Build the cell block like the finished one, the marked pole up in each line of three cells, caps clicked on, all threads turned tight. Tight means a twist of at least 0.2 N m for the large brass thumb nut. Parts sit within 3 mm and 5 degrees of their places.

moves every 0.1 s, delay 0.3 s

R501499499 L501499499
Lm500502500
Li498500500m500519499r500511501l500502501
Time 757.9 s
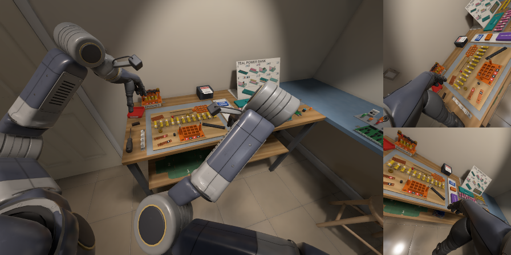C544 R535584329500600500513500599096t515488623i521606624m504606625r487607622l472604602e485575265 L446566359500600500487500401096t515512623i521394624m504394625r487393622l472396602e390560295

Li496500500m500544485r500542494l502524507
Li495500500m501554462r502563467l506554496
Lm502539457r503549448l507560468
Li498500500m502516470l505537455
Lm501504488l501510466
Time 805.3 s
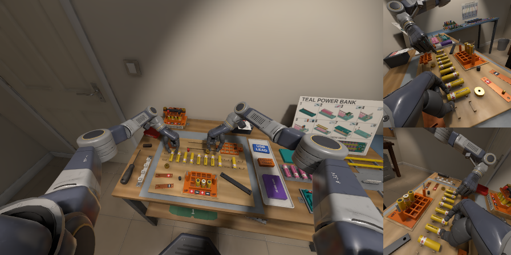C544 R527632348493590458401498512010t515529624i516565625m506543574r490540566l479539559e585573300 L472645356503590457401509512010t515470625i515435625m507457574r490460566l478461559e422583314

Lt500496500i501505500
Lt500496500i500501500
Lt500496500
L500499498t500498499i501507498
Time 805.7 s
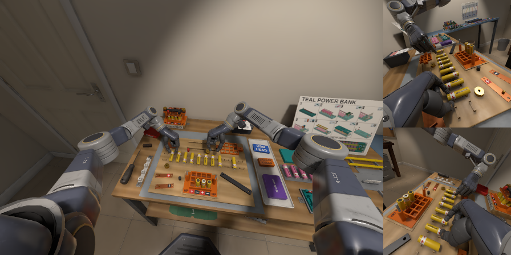C544 R527632348493590458401498512010t515529624i516565625m506543574r490540566l479539559e585573300 L472645356503590457401509511007t515468624i515437626m507457574r490460566l478461559e422584313

L500496498t501492497i502514496m500500498r500500498l501500498
L500492498t501486495i503520494m500500497r500500497
L500483497t502484494i503518493m500500497r500500497l501500497
L501473494501500500500t501482494i503517494m500500497r500500497
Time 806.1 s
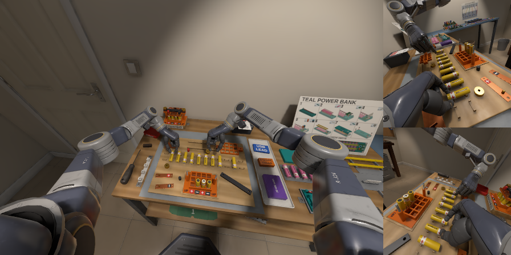C544 R527632348493590458401498512010t515529624i516565625m506543574r490540566l479539559e585573300 L472645356503590457401509512005t515467624i515437626m507457574r490460566l478461559e422584313

L502469490504498501500m500500497r500500497l501500498
L504470487509494502500m500500497r500500497l500500498e466490485
L506472485512491503500m500500497r500500497l500500498e463488481
L508473483514489504500e465487479
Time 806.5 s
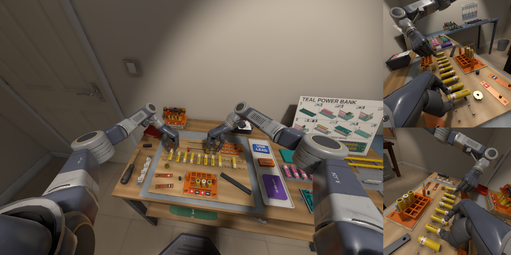C544 R527632348493590458401498512010t515529624i516565625m506543574r490540566l479539559e585573299 L472637354503591459401508511004t515467624i516440625m507457570r490460562l479461556e414581311

L511473480516488504500m500500497r500499497l500499498e468486478
L513473478518487505500e471481478
L515475476520486507500t503483494m500500497l500499498e476472482
L516478474519486508500
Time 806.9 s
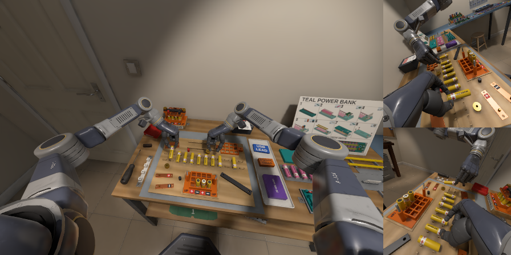C544 R527632348493590458401498512010t515529624i516565625m506543574r490540566l479539559e585573300 L475625349502598478400501497004t514467624i516440626m507456567r490460559l479461554e398575301

L515483476516488507500m500499498r499499499l500499499
L514487480513490507500
L515489480513489508500
L519491477514487511500
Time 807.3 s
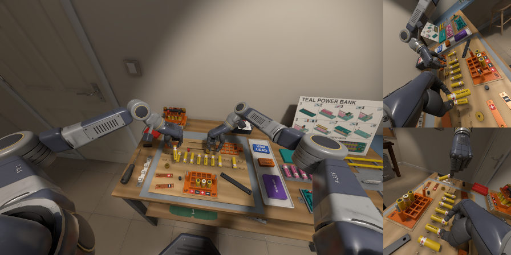C544 R527632348493590458401498512010t515529624i516565625m506543574r490540566l479539559e585573300 L480615340493599507403494476004t515467624i516440626m507456564r490459557l478459551e390561296

L523493473515485514500
L525495473516484515500e573462542
L526496475516484515500e590469539
L525499477515485514500e596485530
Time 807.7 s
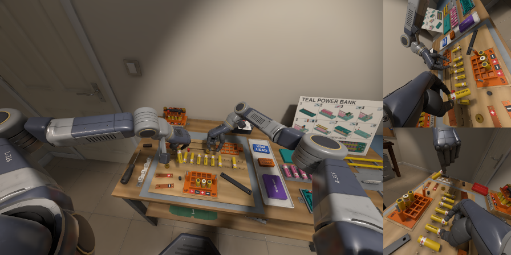C544 R527632348494590458401498512010t515529624i516565625m506543574r490540566l479539559e585573300 L487610331475594525410487457004t515467624i516440626m507455563r490458556l478459551e403545306

L520507480511488511500
L513514482508492508500
L504522485504496505500
L499526488
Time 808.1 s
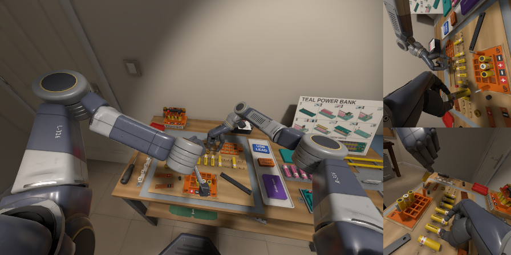C544 R527632348493590458401498512010t515529624i516565625m506543574r490540566l479539559e584573300 L496609321449578537426482435004t515467624i516440626m507455563r490458556l478459551e440538319

L498522491e511513502
L498514494
L499507496
hold
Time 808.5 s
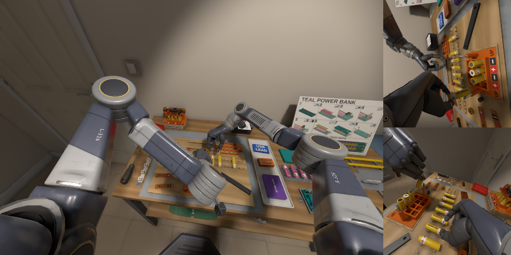C544 R527632348493590458401498512010t515529624i516565625m506543574r490540566l479539559e585573300 L498619316442572537431481430004t515467624i516440626m507455563r490458556l478459551e453544321

hold
hold
hold
L499499500
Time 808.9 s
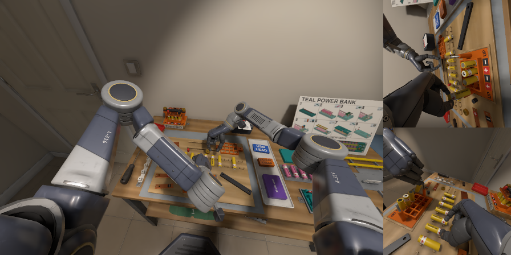C544 R527632348493590458401498512010t515529624i516565625m506543574r490540566l479539559e585573300 L498622315442573537431481430004t515467624i516440626m507455563r490458556l478459551e453545321

hold
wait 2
R500503499 L500507498499499498500
R500509499 L500515497499498496500
R499517499501500500500 L500514497
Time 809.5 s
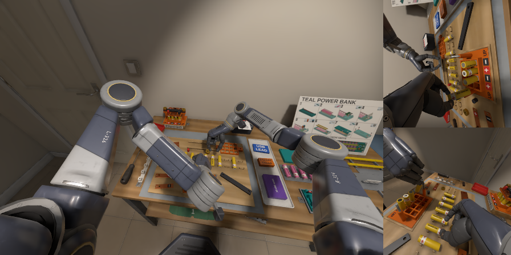C544 R527632348493590458401498512010t515529624i516565625m506543574r490540566l479539559e585573300 L498622315442573537431481430004t515467624i516440626m507455563r490458556l478459551e453545321

R499523500 L501509497
R500521500 L501507497
R500517499 L500506498
R500512499 L499504500501500500500
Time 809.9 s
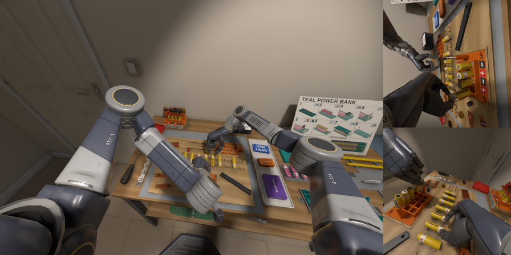C544 R527639349493591459401498512010t515529624i516565625m506543574r490540566l479539559e583577300 L498627314444575536432483429004t515467624i516440626m507455563r490458556l478459551e454550322

R499508498 L499502500504500501500
L500502497508500502500
L502503493511500504500e532507495
R500499499 L503504490513502504500
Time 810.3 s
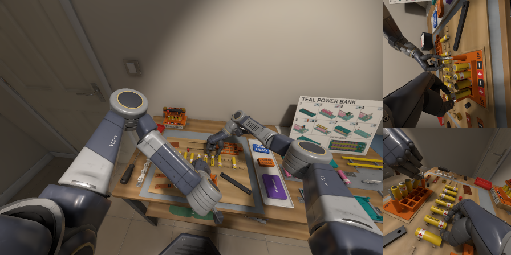C544 R527645349493591459401498512010t515529624i516565625m506543574r490540566l479539559e581580300 L498629314444574538432484429004t515467624i516440626m507455563r490458556l478459551e456552322

L503503490513504503500
L501504490509505499500
L499504491504506496500
L498503494498505494500
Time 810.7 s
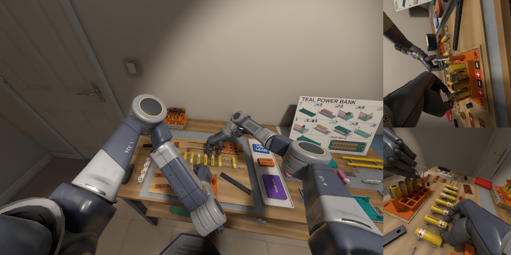C544 R527645349493591459401498512010t515529624i516565625m506543574r490540566l479539559e580580300 L499630312442563552430494429004t514466624i516439626m507455563r490458556l478459551e470556319

L498502497494503493500
L499501498493502492500
L499501498493502492500e480492504
L499500498496501495500
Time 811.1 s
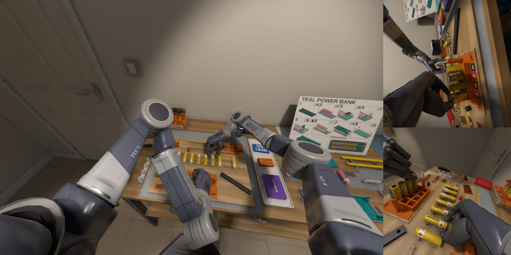C544 R527645349493591459401498512010t515529624i516565625m506543574r490540566l479539559e580580300 L500632310451567555425500434004t515467624i516440626m507455563r490458556l478459551e469557319

hold
hold
hold
hold
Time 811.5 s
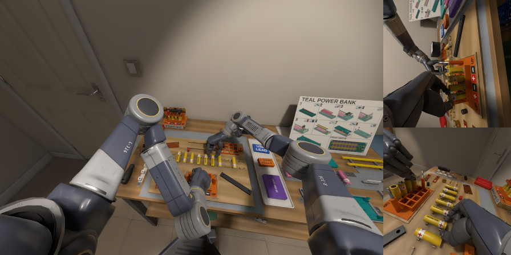C544 R527646349493591459401498512010t515529624i516565625m506543574r490540566l479539559e581580300 L500632309457574552424501435004t515467624i516440626m507455563r490458556l478459551e464555320

hold
R499499498
hold
R499499498
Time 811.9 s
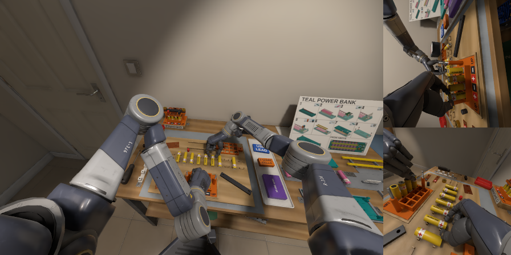C544 R527646349493591459401498512010t515529624i516565625m506543574r490540566l479539559e580580300 L500632309457574552424501435004t515467624i516440626m507455563r490458556l478459551e464555320

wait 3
L500500499e488512504
Le479526505
Re497497503 Le477531504
Le478531501
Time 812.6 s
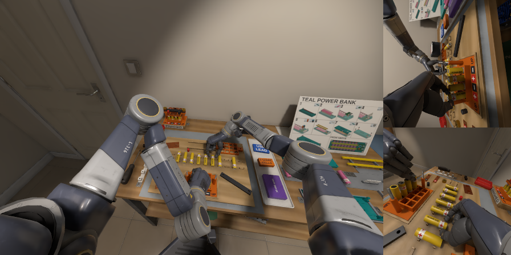C544 R527645348493591459401498512010t515529624i516565625m506543574r490540566l479539559e581580300 L500632309457574552424501435004t515467624i516440626m507455563r490458556l478459551e462557321

Le478531499
R500499499t500504500i500497500 L499500499t501489497i501511497r500499500e480527498
Lt500497499i500503499r500499500e489514498
Rt500504500 Lt500501500i500499500r500501500
